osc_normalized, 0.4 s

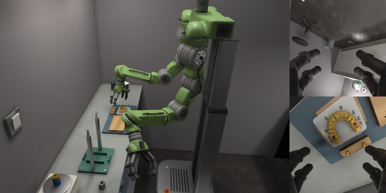R 541 -156 874, 13 -9 -99, 53 85 0, 101, tips 18 -58 147, 18 58 146, -18 58 146, -18 -59 147. L 285 611 956, -30 70 -65, -78 -57 -26, 66, tips 18 41 147, 18 -41 147, -18 -41 147, -18 41 147. Base. Camera 228 1288 1711, 7 -87 -48, -100 -9 1

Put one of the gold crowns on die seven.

[0.017, 0.003, -0.016, 0.130, 0.111, -0.735, -0.17, 0.000, 0.053, 0.001, 0.000, -0.093, -0.037, 0.000, -0.097, -0.050, 0.000, 0.084, -0.025, 0.000, 0.000, 0.000, 0.000, 0.000, 0.000, -0.05, 0.000, 0.000, 0.000, 0.000, 0.000, 0.000, 0.000, 0.000, 0.000, 0.000, 0.000, 0.000, 0.000, 0.000, 0.000]
